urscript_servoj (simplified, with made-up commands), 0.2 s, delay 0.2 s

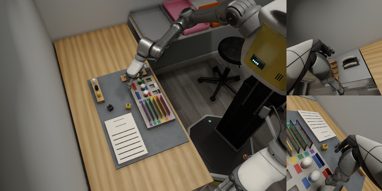R joints -12 55 -5 117 46 -53 11, 482 -472 123, 2 2 -100, 98 21 2, 58, tips 10 0 134, 16 101 135, 6 47 80, -11 44 71. L joints 72 58 -36 117 66 -103 62, 647 222 557, 0 0 -100, -100 0 0, 104, tips 9 10 133, 25 -112 135, 7 -113 135, -11 -113 131. Torso joints 868. Base. Camera 920 198 1156, -34 -46 -82, -81 59 0
right: servoj([-0.2059, 0.9525, -0.0873, 2.0423, 0.7955, -0.9305, 0.1944])
right: rq_move(112)
right: set_thumb([0.010, 0.000, 0.134])
right: set_index([0.016, 0.101, 0.135])
right: set_middle([0.006, 0.047, 0.080])
right: set_ring([-0.011, 0.044, 0.071])
left: servoj([1.2525, 1.0201, -0.6307, 2.0392, 1.1486, -1.7894, 1.0855])
left: rq_move(0)
left: set_thumb([0.009, 0.010, 0.133])
left: set_index([0.025, -0.112, 0.135])
left: set_middle([0.007, -0.113, 0.135])
left: set_ring([-0.011, -0.113, 0.131])
set_torso([0.868])
set_base([0.000, 0.000, 0.0000])

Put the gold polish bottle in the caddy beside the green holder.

right: servoj([0.1586, 1.0426, -0.3265, 1.8076, 1.3039, -0.9316, -0.4377])
right: rq_move(171)
right: set_thumb([0.013, 0.017, 0.134])
right: set_index([0.016, 0.083, 0.135])
right: set_middle([0.007, 0.047, 0.080])
right: set_ring([-0.011, 0.043, 0.070])
left: servoj([1.2521, 1.0220, -0.6283, 2.0438, 1.1511, -1.7911, 1.0881])
set_base([0.000, 0.000, -0.0005])
